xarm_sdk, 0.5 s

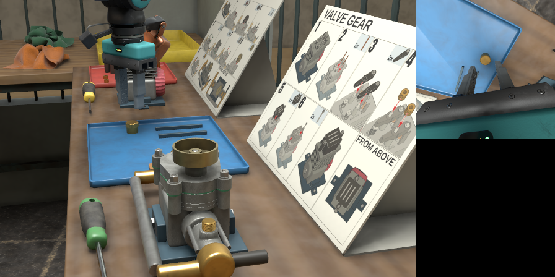R 447 449 72, 0 0 -100, -60 80 0, 38. Camera 395 -604 373, 19 92 -35, 98 -20 0
arm.set_servo_cartesian([446.6, 449.3, 72.4, -180.0, -0.1, -142.8])
arm.set_gripper_position(297)

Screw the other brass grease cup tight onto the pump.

arm.set_servo_cartesian([447.3, 447.7, 31.0, -180.0, -0.1, -142.8])
